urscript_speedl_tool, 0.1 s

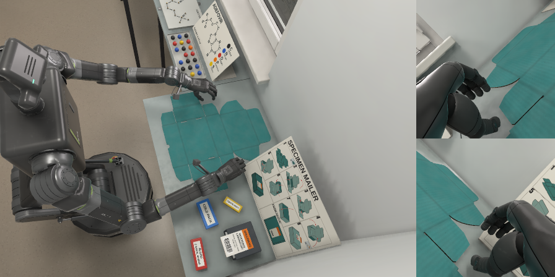R 227 1152 398, 34 90 26, 72 -43 55, 44, tips 15 17 124, 21 76 125, 4 77 125, -12 77 122, -27 79 109. L 113 1153 762, 43 90 -2, -90 43 5, 44, tips 15 -17 124, 21 -76 125, 4 -76 125, -12 -77 122, -27 -79 109. Base. Camera 1200, 9 90 42, 99 -10 0

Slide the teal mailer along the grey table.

speedl(in_tool([-0.003, 0.001, 0.017, -0.04, -0.03, -0.03]), a=5) # right
rq_move(137) # right
set_thumb([0.000, 0.000, 0.000]) # right
set_index([0.000, 0.000, 0.000]) # right
set_middle([0.000, 0.000, 0.000]) # right
set_ring([0.000, 0.000, 0.000]) # right
set_little([0.000, 0.000, 0.000]) # right
speedl(in_tool([-0.001, -0.001, 0.014, 0.03, 0.03, 0.00]), a=5) # left
rq_move(138) # left
set_thumb([0.000, 0.000, 0.000]) # left
set_index([0.000, 0.000, 0.000]) # left
set_middle([0.000, 0.000, 0.000]) # left
set_ring([0.000, 0.000, 0.000]) # left
set_little([0.000, 0.000, 0.000]) # left
set_base([0.000, 0.000, 0.00])
